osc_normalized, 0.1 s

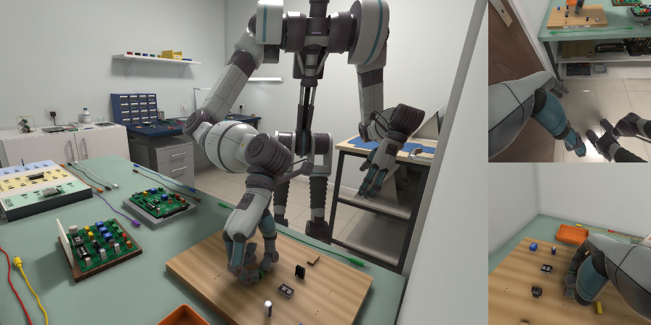R 744 -181 21, 23 25 -94, 74 -67 0, 3, tips 24 41 133, 27 75 136, 9 54 92. L 256 187 50, -40 -26 -88, -91 25 34, 119, tips 21 14 152, 30 -130 154, 6 -130 154. Base. Camera 1132 -182 376, -95 -8 -31, -9 100 2

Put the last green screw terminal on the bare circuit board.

[0.003, -0.003, -0.007, 0.000, 0.000, 0.000, 1.00, 0.000, 0.000, 0.000, 0.000, 0.000, 0.000, 0.000, 0.000, 0.000, 0.000, 0.000, 0.000, 0.000, 0.000, 0.000, -1.00, 0.000, 0.000, 0.000, 0.000, 0.000, 0.000, 0.000, 0.000, 0.000, 0.000, 0.000, 0.000]
